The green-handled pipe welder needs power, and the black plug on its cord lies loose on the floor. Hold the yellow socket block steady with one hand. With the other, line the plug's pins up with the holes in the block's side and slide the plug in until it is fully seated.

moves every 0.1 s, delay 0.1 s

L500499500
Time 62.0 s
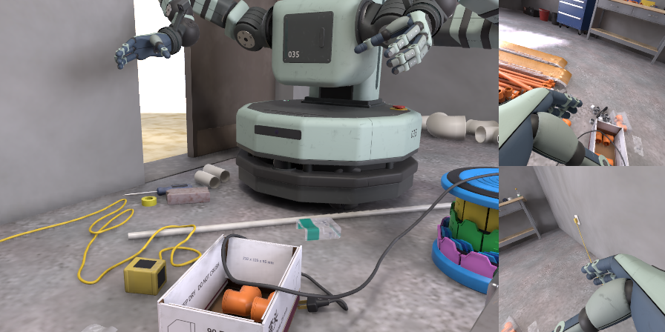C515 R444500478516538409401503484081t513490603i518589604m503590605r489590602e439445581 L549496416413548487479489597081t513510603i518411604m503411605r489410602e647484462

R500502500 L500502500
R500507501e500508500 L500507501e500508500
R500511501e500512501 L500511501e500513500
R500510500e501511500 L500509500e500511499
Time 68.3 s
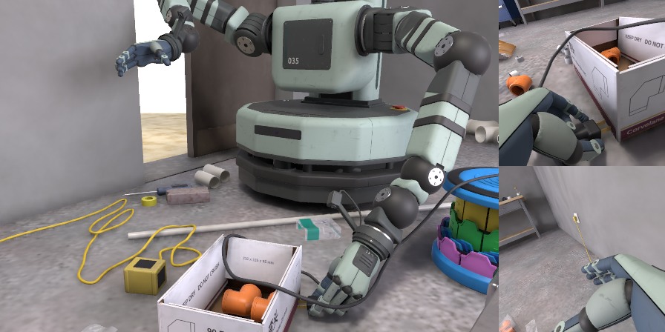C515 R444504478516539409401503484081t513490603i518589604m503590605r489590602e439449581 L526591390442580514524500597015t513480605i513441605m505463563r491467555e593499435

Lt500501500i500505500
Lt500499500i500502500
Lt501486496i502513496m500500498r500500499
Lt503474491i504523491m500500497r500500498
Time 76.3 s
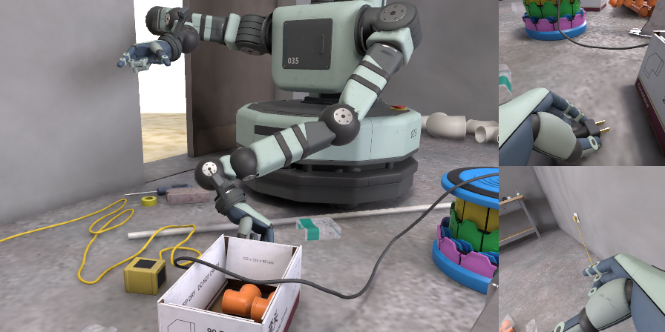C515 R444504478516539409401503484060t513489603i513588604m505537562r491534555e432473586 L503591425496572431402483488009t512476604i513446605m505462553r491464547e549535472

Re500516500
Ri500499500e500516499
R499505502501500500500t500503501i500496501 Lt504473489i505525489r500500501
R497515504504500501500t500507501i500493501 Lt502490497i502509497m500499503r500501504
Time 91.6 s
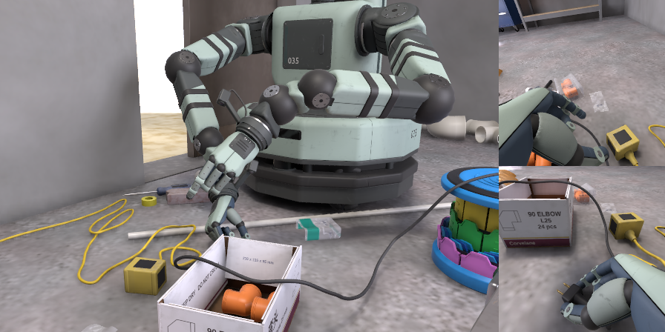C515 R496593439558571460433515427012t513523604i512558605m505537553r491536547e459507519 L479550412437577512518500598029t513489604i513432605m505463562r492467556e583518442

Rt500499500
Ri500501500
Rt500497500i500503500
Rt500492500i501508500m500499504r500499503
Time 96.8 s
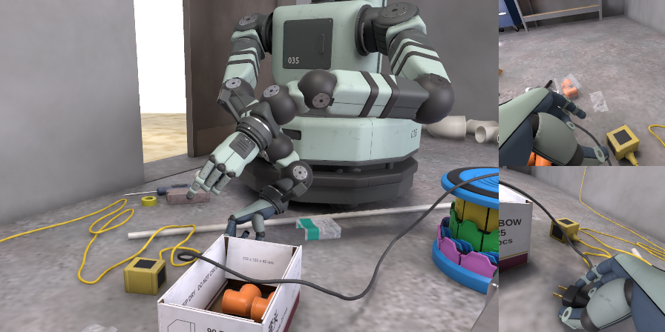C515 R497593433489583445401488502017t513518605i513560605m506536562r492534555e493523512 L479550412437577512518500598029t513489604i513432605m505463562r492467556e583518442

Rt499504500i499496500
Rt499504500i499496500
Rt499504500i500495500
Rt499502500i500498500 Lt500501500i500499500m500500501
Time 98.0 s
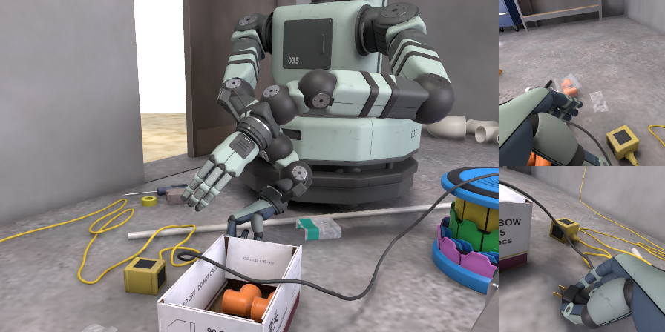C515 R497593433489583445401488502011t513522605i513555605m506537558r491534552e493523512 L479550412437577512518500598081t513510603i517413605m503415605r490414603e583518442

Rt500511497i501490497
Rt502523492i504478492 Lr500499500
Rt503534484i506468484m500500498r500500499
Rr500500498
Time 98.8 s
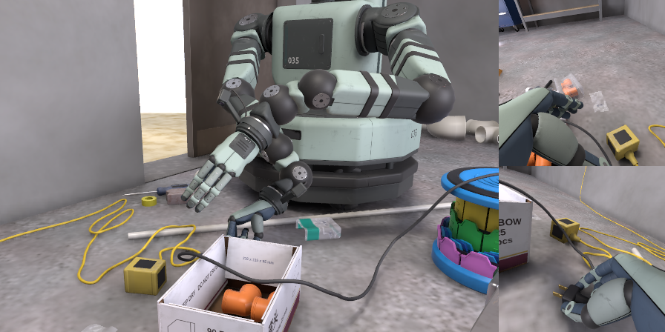C515 R497593433489582445401488502009t513524604i513554605m506537555r491536549e493523512 L479550412437577512518500598081t513510603i517414605m503410606r489410602e583518442

Rt503531486i505471486m500501498r500500498
Rt502525490i504475490
Rt501522492i503479492
Rt501519494i503482494
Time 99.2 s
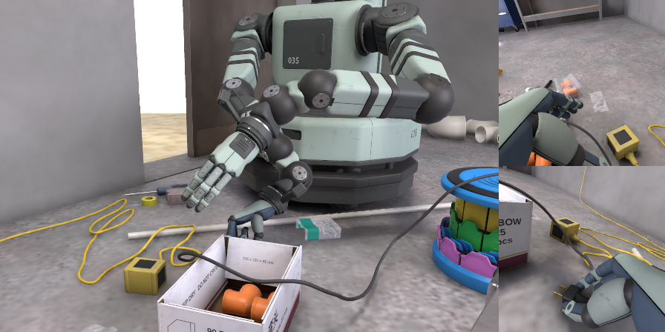C515 R497593433489582445401488502010t514524604i513555605m506538553r491536547e493523512 L479550412437577512518500598081t513510603i517414605m503410606r489410602e583518442

Rt501517495i503483495
hold
Rt501520493i503480493
Rt502524491i504476490
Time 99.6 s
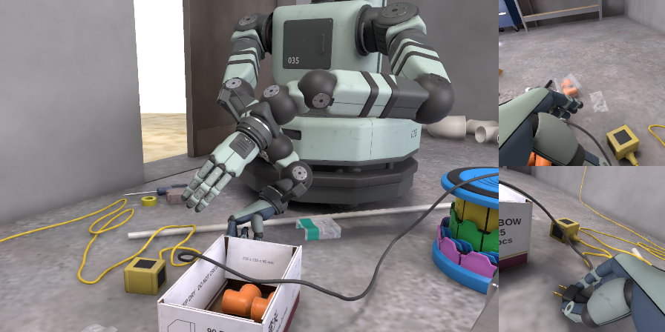C515 R497593433489582445401488502010t514524605i513555606m506538552r491536547e493523512 L479550412437577512518500598081t513510603i517413605m503410606r489410602e583518442

hold
Rt501520493i504479492
Rt500517495i502483494
Rt501518494i502482493
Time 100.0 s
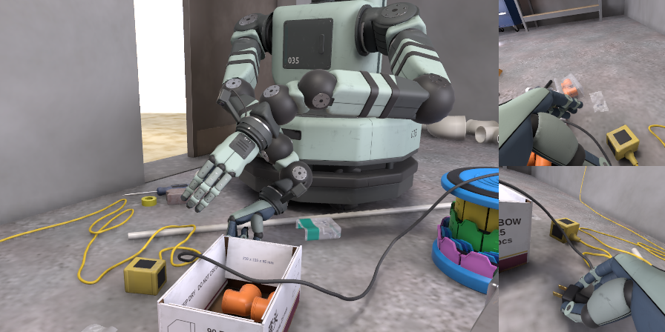C515 R497593433489583445401488502010t514524605i514555606m506538552r491536547e493523512 L479550412437577512518500598081t513510603i517413605m503410606r489410602e583518442

Rt501519494i502481493
Rt501520493i504480493
Rt501519494i503482494
Rt501522492i503478492
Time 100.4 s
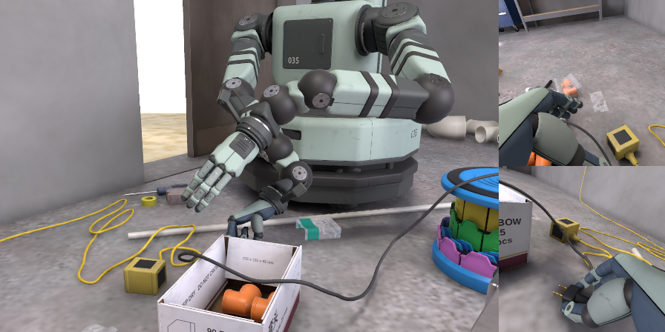C515 R497593433489583445401488502010t514524605i514555606m506538552r491536547e493523512 L479550412437577512518500598081t513510603i517413605m503410606r489410602e583518442

Rt501519494i502481493
hold
Rt501520493i504480493
Rt501518494i503481494
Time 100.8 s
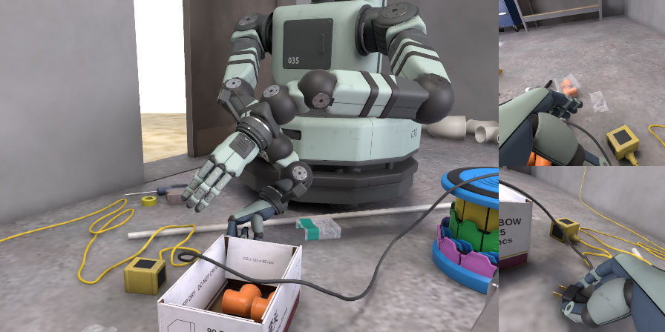C515 R497593433489583445401488502010t514524605i513555606m506538552r491536547e493523512 L479550412437577512518500598081t513510603i517413605m503410606r489410602e583518442

Rt501519494
hold
Rt501522492i502478491
Rt501517495i502482494
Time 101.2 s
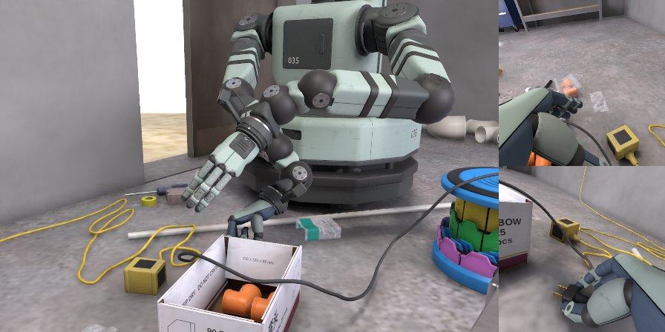C515 R497593433489583445401488502010t514524605i514555606m506538552r491536547e493523512 L479550412437577512518500598081t513510603i517413605m503410606r489410602e583518442

hold
Rt501520494i504480493
Rt501523492i503477491
Rt502526490i504474489
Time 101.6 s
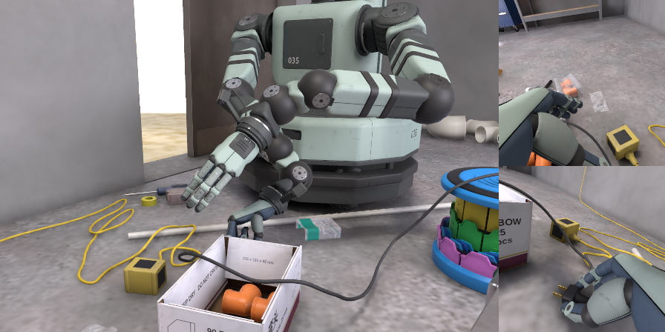C515 R497593433489583445401488502010t514524605i514555606m506538552r491536547e493523512 L479550412437577512518500598081t513510603i517413605m503410606r489410602e583518442

Rt502529487i504471486
Rt503531487i506470486
Rt501524491i504477490
Rt501520493i503480492
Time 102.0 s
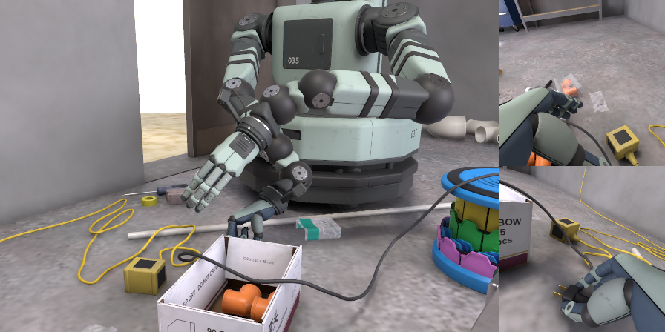C515 R497593433489583445401488502009t514524605i513555606m506538552r491536546e493523512 L479550412437577512518500598081t513510603i517412605m503410606r489410602e583518442

Rt501517495i501482494
Rt501520494i498480493
Rt501523492i502477491
Rt502527490i504473489
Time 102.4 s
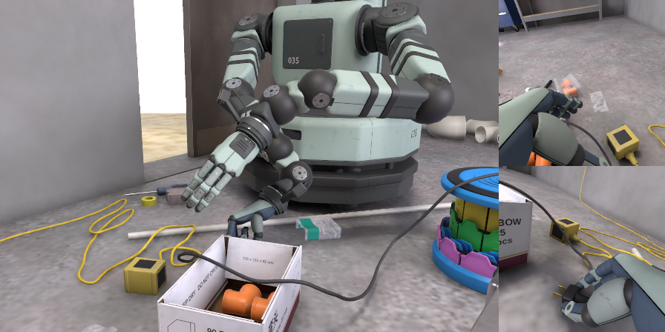C515 R497593433489582445401488502010t514524605i513555606m506538552r491536546e493523512 L479550412437577512518500598081t513510603i517412605m503410606r489410602e583518442

Rt502530487i505470486
Rt503533485i504468484
Rt503535483i505466482
hold
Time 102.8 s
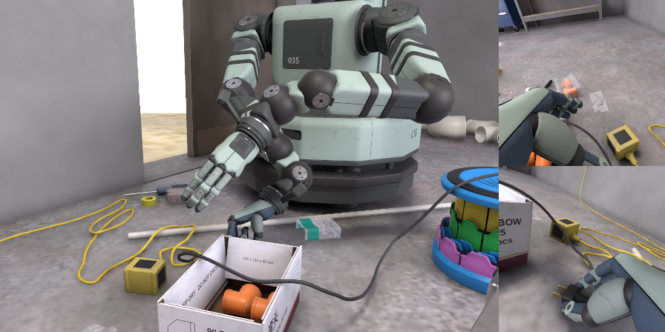C515 R497593433489582445401488502009t514524605i513554606m506538552r491536547e493523512 L479550412437577512518500598081t513510603i517412605m503410606r489410602e583518442

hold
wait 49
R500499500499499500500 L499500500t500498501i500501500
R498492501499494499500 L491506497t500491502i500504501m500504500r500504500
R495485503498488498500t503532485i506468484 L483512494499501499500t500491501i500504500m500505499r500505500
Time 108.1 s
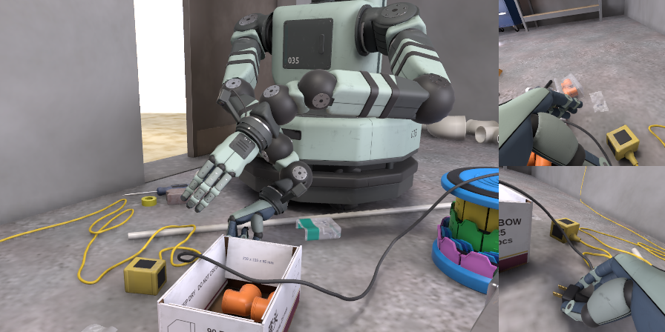C515 R497593433489582444401488501009t514525605i513554606m506538552r491536546e493523512 L479550412437577512518500598081t513510603i517413605m503410606r489410602e583518442

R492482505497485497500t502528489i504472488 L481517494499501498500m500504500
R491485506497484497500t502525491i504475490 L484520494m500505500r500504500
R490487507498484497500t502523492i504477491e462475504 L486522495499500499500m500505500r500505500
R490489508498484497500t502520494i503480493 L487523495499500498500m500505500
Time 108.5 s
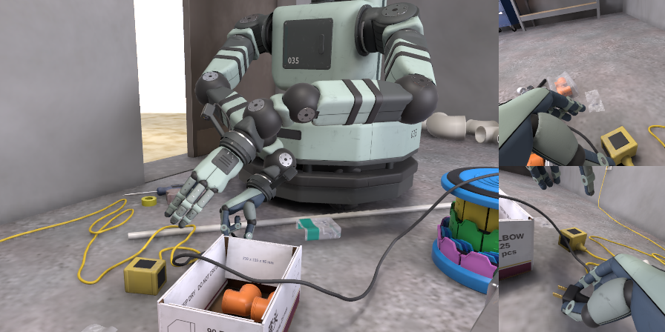C515 R494587435504580441402491482009t513524605i514555606m506538552r491536546e476519514 L471557409438578512519500598071t513501604i517420607m503415605r490415602e575518444

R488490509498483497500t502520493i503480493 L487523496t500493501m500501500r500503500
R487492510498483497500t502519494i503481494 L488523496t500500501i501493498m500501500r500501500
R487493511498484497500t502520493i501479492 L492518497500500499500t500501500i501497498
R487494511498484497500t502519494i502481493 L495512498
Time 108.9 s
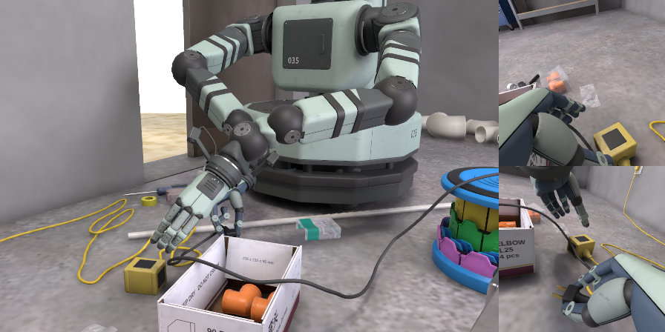C515 R490583439522578442409494459010t512524605i514555606m506538552r491536546e462505516 L466567407440579512519500598066t513498605i517420607m503419605r490420602e567519447

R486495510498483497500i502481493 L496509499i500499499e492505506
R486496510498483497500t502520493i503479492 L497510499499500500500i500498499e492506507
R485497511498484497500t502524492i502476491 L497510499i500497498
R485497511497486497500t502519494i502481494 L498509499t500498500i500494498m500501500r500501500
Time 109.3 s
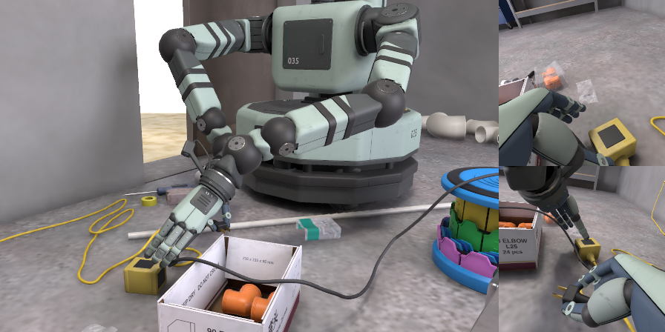C515 R485581444538576447421497438010t512524605i513555606m506538552r491536546e455492518 L464573406441580512519500598068t512501604i518421607m503420605r490420602e563521449

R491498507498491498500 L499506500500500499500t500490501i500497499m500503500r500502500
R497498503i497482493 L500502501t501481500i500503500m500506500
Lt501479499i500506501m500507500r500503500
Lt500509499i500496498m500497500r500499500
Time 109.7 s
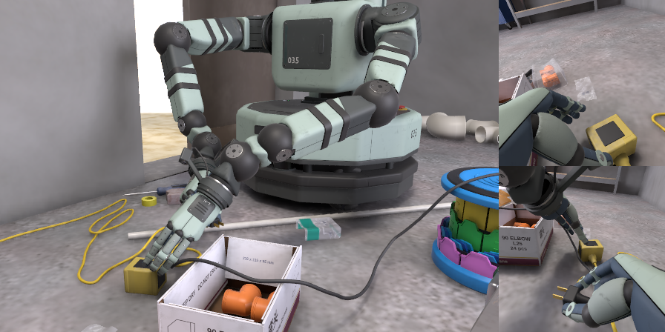C515 R481580447548573451430498428010t511524605i512555606m506538552r491536547e452489520 L463575406441580512519500598057t513493605i517422607m503423605r490421602e561521450

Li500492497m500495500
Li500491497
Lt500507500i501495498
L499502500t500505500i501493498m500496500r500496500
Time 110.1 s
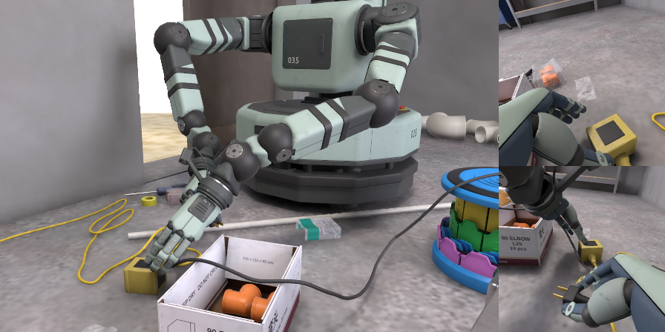C515 R481581447548573451430498428010t512524605i512555606m506538552r491536547e452489520 L463575406441580511519500598065t513499605i517422607m503421605r490420602e561521450

L497506500
L496510501500500501500i500494498
L495513501
L497514501
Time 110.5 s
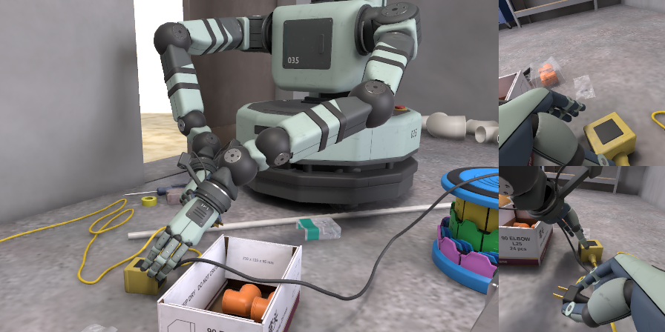C515 R481581447548573451430498428010t512524605i512555606m506538552r491536547e452489520 L462578406441580512519500598073t513504605i518419607m503417605r490417602e559521452

L497513501
L499511500
L499509500
L500505501
